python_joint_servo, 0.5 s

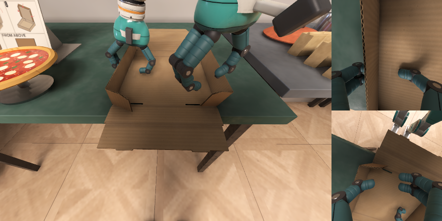R joints 80 46 -70 120 76 -90 -28, 371 -76 84, 5 1 -100, -45 89 -1, 45, tips 0 -32 130, 12 31 131, -12 30 131. L joints 83 30 -76 71 -107 89 -33, 532 111 8, 1 21 -98, -2 -98 -21, 44, tips 0 31 129, 12 -30 130, -12 -30 130. Torso joints 471. Base. Head 0 50. Camera 184 0 217, 64 0 -76, 0 -100 0
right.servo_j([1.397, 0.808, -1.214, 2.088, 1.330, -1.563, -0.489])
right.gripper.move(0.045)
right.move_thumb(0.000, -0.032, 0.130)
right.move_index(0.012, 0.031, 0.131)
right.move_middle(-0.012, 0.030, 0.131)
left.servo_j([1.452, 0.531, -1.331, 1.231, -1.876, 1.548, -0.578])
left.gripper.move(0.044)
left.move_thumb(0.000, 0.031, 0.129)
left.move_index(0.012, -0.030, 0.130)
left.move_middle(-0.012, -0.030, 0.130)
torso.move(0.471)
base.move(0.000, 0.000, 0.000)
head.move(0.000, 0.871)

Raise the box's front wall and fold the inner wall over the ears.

right.servo_j([1.420, 0.814, -1.247, 2.118, 1.329, -1.551, -0.819])
right.move_middle(-0.012, 0.031, 0.131)
left.servo_j([1.452, 0.507, -1.347, 1.203, -1.884, 1.553, -0.578])
left.gripper.move(0.029)
left.move_thumb(0.000, 0.030, 0.131)
left.move_index(0.012, -0.022, 0.128)
left.move_middle(-0.012, -0.022, 0.127)
torso.move(0.470)
